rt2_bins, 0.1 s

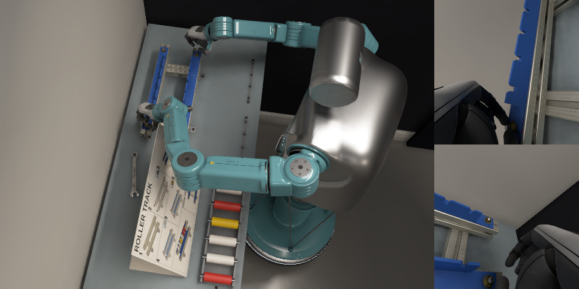R 593 -214 898, 0 0 -100, 97 -26 0, 8, tips 17 30 106, 18 64 108, 7 43 74. L 616 149 862, 10 32 -94, -95 30 0, 2, tips 18 -33 106, 18 -58 108, 7 -43 66. Base. Camera 110 751 2365, 15 -39 -91, -90 -43 4

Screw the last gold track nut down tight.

0 128 128 128 128 128 128 234 128 128 128 128 128 128 128 128 128 128 128 128 117 130 147 239 128 129 128 128 126 128 128 128 128 128 128 128
